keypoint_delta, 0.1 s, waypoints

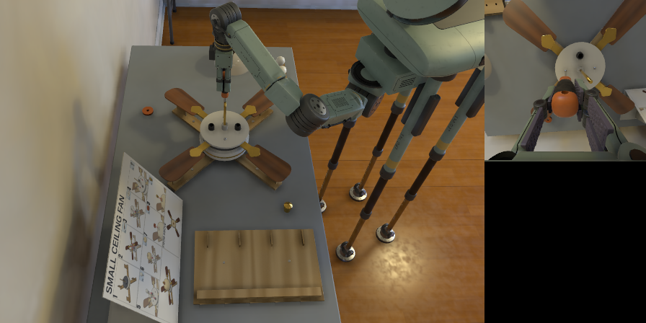R -9 994 1085, 0 100 0, -5 0 -100, 31. Base. Camera 2042, 4 79 61, 100 -5 0

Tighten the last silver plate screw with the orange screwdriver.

R499494499488500493514500506 B500500500
